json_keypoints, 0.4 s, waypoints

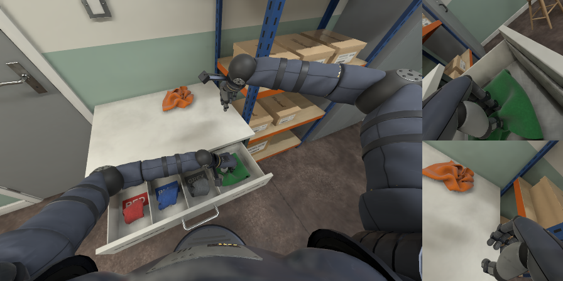R 598 -105 982, 0 0 -100, 100 1 0, 24, tips 15 27 124, 21 66 125, 4 67 125, -13 67 121, -28 68 110. L 431 -126 707, 5 -13 -99, -30 94 -14, 7, tips 15 -28 125, 22 -51 126, 3 -51 127, -13 -48 122, -27 -49 109. Base. Head -5 52. Camera 125 -7 1355, 61 -5 -79, -9 -100 0
{"right": {"points": [598.1, -105.3, 1101.9, 575.6, -105.3, 982.0, 620.0, -104.9, 981.8], "thumb": [15.3, 27.0, 124.2], "index": [21.0, 66.1, 125.3], "middle": [4.0, 66.5, 125.2], "ring": [-12.7, 66.9, 121.3], "little": [-27.6, 68.3, 109.5]}, "left": {"points": [425.0, -111.0, 825.4, 426.5, -113.5, 704.6, 434.9, -139.4, 708.4], "thumb": [14.8, -28.3, 125.4], "index": [22.1, -50.7, 125.8], "middle": [3.3, -50.7, 127.5], "ring": [-12.7, -48.1, 121.9], "little": [-27.3, -48.8, 109.3]}, "base": [0.0, 0.0, 0.000], "head": [-0.088, 0.907]}

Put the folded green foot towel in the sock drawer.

{"right": {"points": [598.4, -105.1, 1101.8, 575.9, -105.1, 981.9, 620.1, -104.8, 981.7], "index": [21.0, 66.0, 125.3], "middle": [4.0, 66.4, 125.1], "ring": [-12.7, 67.0, 121.3], "little": [-27.9, 67.7, 109.4]}, "left": {"points": [424.3, -106.5, 823.7, 418.9, -88.4, 700.2, 440.1, -154.3, 709.3], "thumb": [14.9, -12.5, 124.6], "index": [21.0, -81.0, 125.0], "middle": [3.6, -79.2, 125.5], "ring": [-12.8, -78.6, 122.0], "little": [-28.6, -77.3, 110.4]}, "base": [-0.1, 0.0, 0.000], "head": [-0.086, 0.907]}
